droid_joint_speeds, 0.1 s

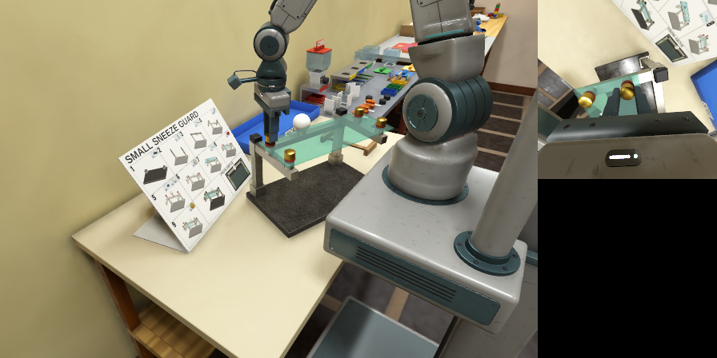R joints 26 19 37 132 -24 33 -30, 427 38 256, 5 -2 -100, 86 -50 5, 25. Torso joints 607. Base. Camera -33 638 630, 51 -65 -56, -80 -61 -2

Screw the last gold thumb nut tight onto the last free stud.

[0.10, 0.10, 0.14, -0.01, -0.21, 0.00, 0.20, 1.00, -0.001, 0.000, 0.000, 0.00]
